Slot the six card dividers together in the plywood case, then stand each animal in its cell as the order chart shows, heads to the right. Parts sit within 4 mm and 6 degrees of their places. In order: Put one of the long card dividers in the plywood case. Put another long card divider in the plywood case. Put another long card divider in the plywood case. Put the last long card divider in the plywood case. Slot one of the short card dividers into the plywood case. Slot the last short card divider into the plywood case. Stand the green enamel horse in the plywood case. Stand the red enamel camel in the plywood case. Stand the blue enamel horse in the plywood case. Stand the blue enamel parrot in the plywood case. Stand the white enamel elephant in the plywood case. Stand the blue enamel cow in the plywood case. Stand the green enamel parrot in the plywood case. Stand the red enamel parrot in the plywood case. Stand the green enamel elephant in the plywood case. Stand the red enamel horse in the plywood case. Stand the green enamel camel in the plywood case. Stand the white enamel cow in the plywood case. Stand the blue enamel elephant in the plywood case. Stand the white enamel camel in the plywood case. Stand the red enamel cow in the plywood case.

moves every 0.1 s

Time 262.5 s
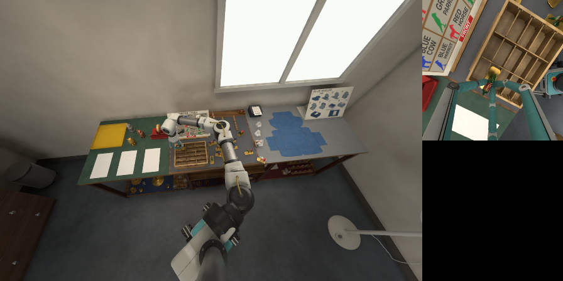C558 R440755395503600503510503401009t500480702i506502700m495503699e523664372 E456558

R500498499
R500500499
R500510499
R501521498
R501530498
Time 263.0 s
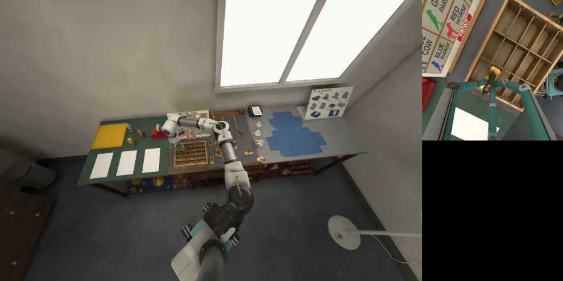C558 R440759395503600503510503401009t500480702i506502700m495503699e523666372 E456558

R500533498
R500529498
R500521498
R500511498
hold
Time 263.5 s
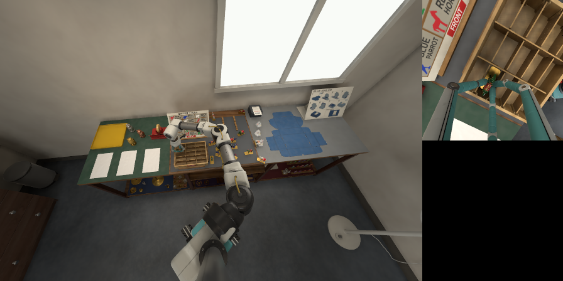C558 R440770395503600503510503401009t500480702i506502700m495503699e521671370 E456558

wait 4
R501498499
hold
hold
hold
R501499498t500505499i500501500m500501500
Rt500502500m500501500
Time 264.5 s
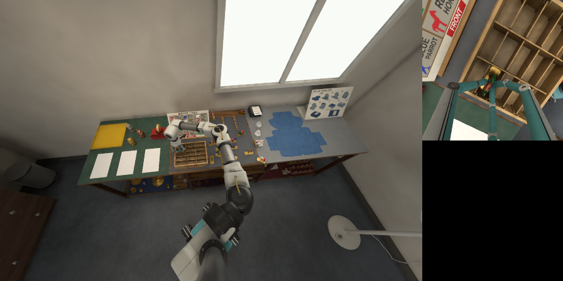C558 R441770395503600504510503401009t500480702i506503700m494503699e521672371 E456558

Rt500499500
R500497497t500498500i501500500m499500500
R500494496t500498500i503500500m498501500
R501489496t500498500i503501500m497502500
R507480498t500496499i507504500m493504500
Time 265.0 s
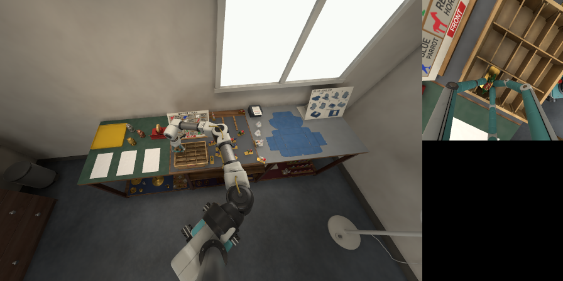C558 R441768395503600504510503401015t500477702i508504700m492504699e522671371 E456558

R516473500t500494498i512507500m488507500
R534471502500501501500t500493498i514509500m487508500
R552475503t500498498
R566483505499501501500t500502499i504503500
R571490506i501501500
